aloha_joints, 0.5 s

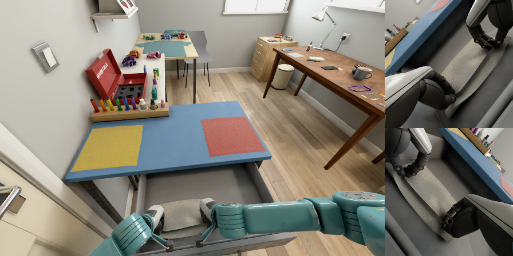R joints 44 36 -89 115 11 -73 79, 336 -94 749, -17 0 -99, 97 17 -17, 0, tips 17 42 123, 22 55 124, 4 48 125. L joints 12 23 -51 114 1 -78 46, 336 79 751, -18 0 -98, -97 18 17, 0, tips 16 -42 122, 21 -56 124, 5 -54 124. Torso joints 330. Base. Head -8 42. Camera 143 -12 1392, 73 -10 -67, -14 -99 0
[0.207, 0.397, -0.892, 1.983, 0.013, -1.366, 0.803, 0.00, 0.016, -0.042, 0.122, 0.021, -0.056, 0.124, 0.005, -0.054, 0.124, 0.761, 0.626, -1.559, 2.002, 0.200, -1.279, 1.382, 0.00, 0.017, 0.042, 0.123, 0.022, 0.055, 0.124, 0.004, 0.048, 0.125, 0.330, 0.000, 0.000, 0.000, -0.140, 0.735]

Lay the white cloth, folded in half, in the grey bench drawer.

[0.220, 0.394, -0.878, 1.998, 0.060, -1.409, 0.789, 0.00, 0.017, -0.055, 0.117, 0.020, -0.046, 0.120, 0.005, -0.050, 0.123, 0.778, 0.629, -1.544, 2.021, 0.264, -1.302, 1.362, 0.00, 0.018, 0.056, 0.117, 0.021, 0.047, 0.121, 0.005, 0.043, 0.122, 0.330, 0.000, 0.000, 0.000, -0.143, 0.734]
